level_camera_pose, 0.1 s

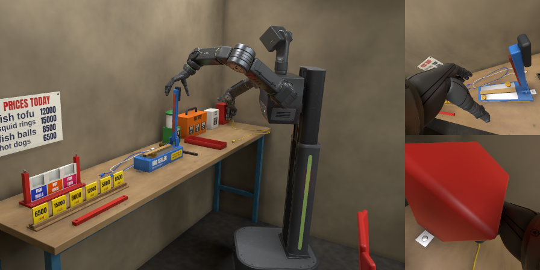R 218 581 2670, -12 99 -9, 45 13 88, 21, tips 12 23 104, 20 56 105, 5 55 105, -8 34 52, -18 33 47. L -109 274 1768, 0 100 0, 100 0 0, 81, tips 13 10 103, 18 -89 104, 3 -90 105, -11 -90 102, -24 -88 86. Base. Camera 627, 1 26 97, 100 -4 0
R555645917488599491545513588021t500500500i500500500m500500500r500500500l500500500 L473568692500600500600500500081t500500500i500500500m500500500r500500500l500500500 B500500500

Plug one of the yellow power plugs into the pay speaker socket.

R555646917488599491542513590020t501500500i500499500r500500502l501499502
